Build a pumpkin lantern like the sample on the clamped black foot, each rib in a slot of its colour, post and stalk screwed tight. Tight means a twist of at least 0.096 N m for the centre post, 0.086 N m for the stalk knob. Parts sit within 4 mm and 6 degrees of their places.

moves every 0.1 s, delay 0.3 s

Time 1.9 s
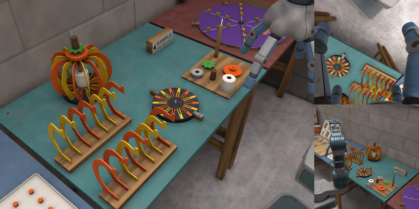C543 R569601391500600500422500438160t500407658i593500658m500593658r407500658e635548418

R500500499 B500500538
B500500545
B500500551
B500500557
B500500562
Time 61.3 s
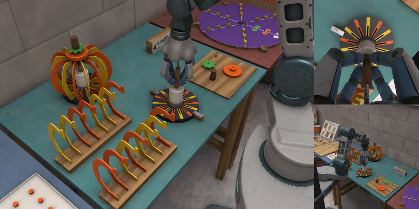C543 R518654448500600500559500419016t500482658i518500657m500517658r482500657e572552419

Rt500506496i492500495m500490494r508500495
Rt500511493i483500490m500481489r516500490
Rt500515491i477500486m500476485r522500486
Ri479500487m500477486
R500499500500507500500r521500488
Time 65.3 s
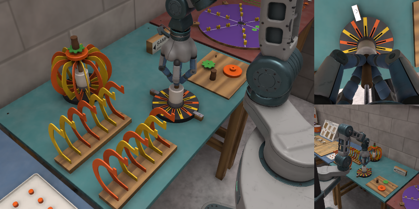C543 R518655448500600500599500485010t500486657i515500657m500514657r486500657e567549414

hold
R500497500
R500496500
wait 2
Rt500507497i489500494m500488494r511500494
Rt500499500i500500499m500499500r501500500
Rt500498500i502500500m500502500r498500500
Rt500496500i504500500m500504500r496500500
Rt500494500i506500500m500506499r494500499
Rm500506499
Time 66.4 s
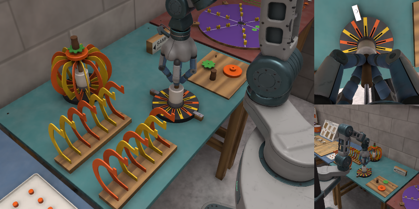C543 R517654448500600500599500485015t500483657i517500657m500517658r483500658e567549413

Rm500504499
Rm500501500r498500500
R501501500500493500500
R500500500500481500500
R500500500500468500500
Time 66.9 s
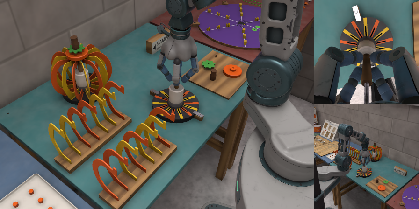C543 R518654448500600500599500485026t500478657i522500657m500523657r478500657e567549413

R500500500500456500500
R500500500500450500500e506502505
R500500499500448500500
R501500500500448500500
R500500500500448500500
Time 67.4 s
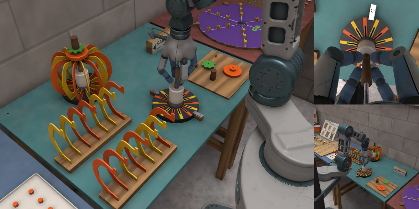C543 R517654448500600500589500546026t500478657i522500657m500522657r477500657e568549415

R499500500500448500500
R500500500500448500500
R500500500500447500500
R500500500500447500500
R500500500500448500500
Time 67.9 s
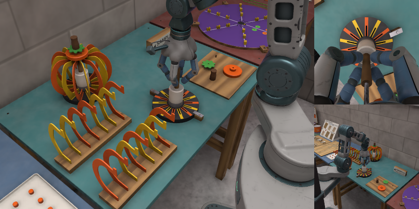C543 R518654448500600500512500599026t500478657i522500657m500522657r477500657e570550416

R500500500500448499500
R500500500500448499500
R500500500500448500500
R500499500500448500500
R500499500500448500500e504503504
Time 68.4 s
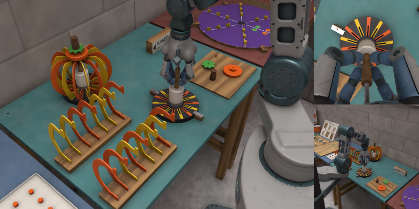C543 R518654448500600500419500559026t500478657i522500657m500522657r477500657e570550417

R500500500500448500500
R501500500500448500500
R499500500500448500500
R499500499500448500500
R500500500500448500500
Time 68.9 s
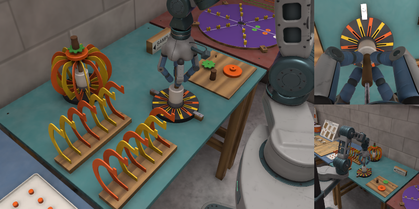C543 R518654448500600500403500476026t500478657i522500657m500522657r477500657e572551418

R501500500500447500500
R500500500500447500500
R500500500501448500500
R500500500501448500500
R500500500500448500500
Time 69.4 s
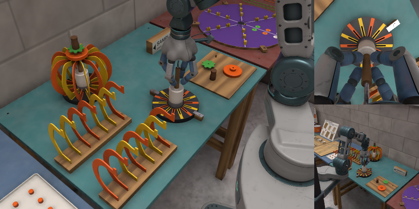C543 R518654448500600500465500406026t500478657i522500657m500522657r477500657e572552418

R500500500500453500500
R500500500500461500500
R500500500500473500500
R500500500500488500500
hold
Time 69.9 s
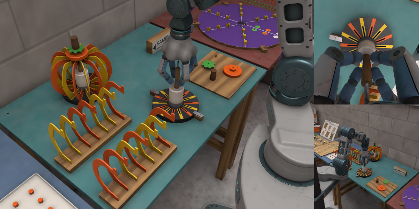C543 R518654448500600500554500416026t500478657i522500657m500522657r477500657e572552419

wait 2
R500500500500500500500
Rt500504500i496500500m500495500r504500500
hold
Rt500504500i496500500m500495500
Rt500504500i496500500m500495500r504500500
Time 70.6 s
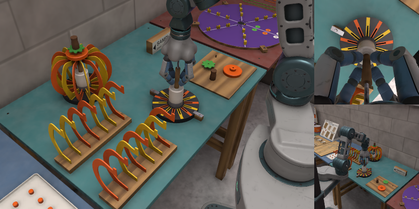C543 R518654448500600500559500419024t500479657i522500657m500521658r478500657e572552419

Rt500504500i496500500m500495500
Rt500505500i496500500m500497500r504500500
Rt500499500i496500500m500500499r504500500
Rt500503498i496500498m500494497r503500498
Rt500510494i486500492m500483491r513500492
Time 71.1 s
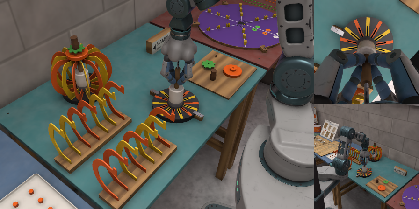C543 R518654448500600500559500419014t500484658i516500658m500517658r484500658e572552419

Rt500517491i477500486m500474485r522500486
R500500500500507500500t500518490i475500484m500472483r525500485
R500499500500520500500m500473483
R500499500500534500500e502501500
R500499500500546500500
R500499500500553500500
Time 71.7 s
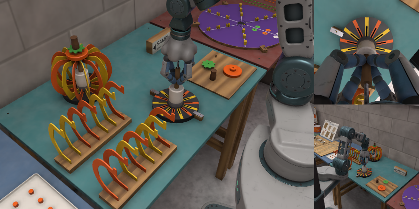C543 R518654448500600500548500412010t500485657i514500657m500514657r485500656e572552419

R500499500500555500500
R500499500500555500500
R500499500500555500500
R500499500500555500500
R500499500500555500500e500500500
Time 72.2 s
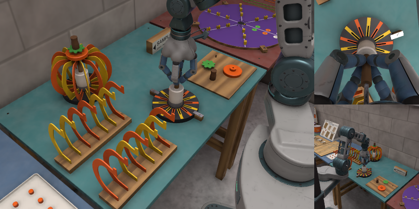C543 R518654448500600500449500414010t500486657i514500657m500514657r485500656e572552418

R500499500500555499500
R500499500500555500500
R500499500500555500500
R500499500500555500500
R500499500500555500500
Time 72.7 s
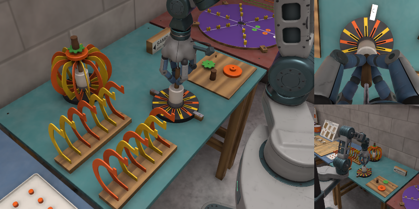C543 R518654448500600500400500499010t500486657i514500657m500514657r485500656e571551418

R500499500500555500500e501500500
R500499500500555500500
R501499500500555500500
R500499500500555500500
R500499500500555500500
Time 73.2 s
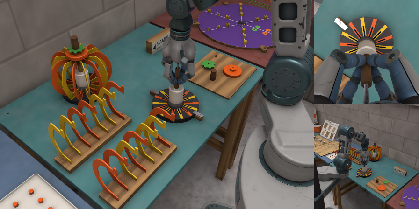C543 R518654448500600500438500578010t500486657i514500657m500514657r485500656e571551417

R501499500500555500500
R501499500500555500500
R500499500500556500500e500499499
R500499500500556500500
R501499500500551500500
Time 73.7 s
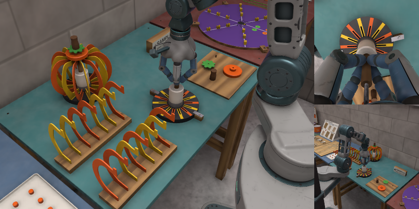C543 R518654448500600500534500594010t500486657i514500657m500514657r485500656e569550416

R500499499500542500500
R500499500500529500500
R500499500500514500500
hold
hold
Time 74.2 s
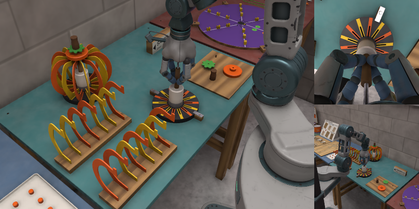C543 R518654448500600500592500538010t500486657i514500657m500514657r485500656e568549415

hold
hold
R500500499
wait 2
Rt500508496i487500493m500486493r512500493
Rt500499500i499500500m500499500r499500500
Rt500498500i502500500m500502500r498500500
Rt500496500i504500500m500504500r496500500
R500501500t500495500i506500499m500507499r494500500
Rt500495500i506500499
Ri504500501r497500501
